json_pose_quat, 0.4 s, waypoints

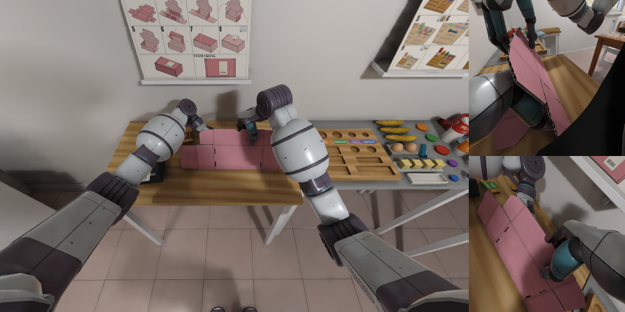R 686 -57 138, -9 -5 -99, 86 49 -11, 40, tips 21 28 154, 30 88 154, 6 88 155. L 658 80 27, -46 -8 -88, -1 100 -9, 70, tips 24 -13 153, 30 -103 155, 6 -104 154. Base. Head 0 52. Camera 130 0 719, 62 0 -79, 0 -100 0
{"right": {"position": [0.686, -0.057, 0.138], "rotation": [0.026, -0.502, -0.863, 0.046], "gripper": 0.040, "thumb": [0.021, 0.028, 0.154], "index": [0.030, 0.088, 0.154], "middle": [0.006, 0.088, 0.155]}, "left": {"position": [0.658, 0.080, 0.027], "rotation": [0.238, -0.007, -0.970, 0.044], "gripper": 0.070, "thumb": [0.024, -0.013, 0.153], "index": [0.030, -0.103, 0.155], "middle": [0.006, -0.104, 0.154]}, "base": [0.000, 0.000, 0.000], "head": [0.000, 0.907]}

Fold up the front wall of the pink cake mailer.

{"right": {"position": [0.671, -0.056, 0.142], "rotation": [0.013, -0.492, -0.870, 0.019], "gripper": 0.039, "thumb": [0.020, 0.029, 0.153], "index": [0.030, 0.089, 0.155]}, "left": {"position": [0.656, 0.082, 0.012], "rotation": [0.241, -0.007, -0.970, 0.043], "gripper": 0.073, "thumb": [0.010, -0.009, 0.152], "middle": [0.004, -0.102, 0.155]}, "head": [-0.002, 0.908]}
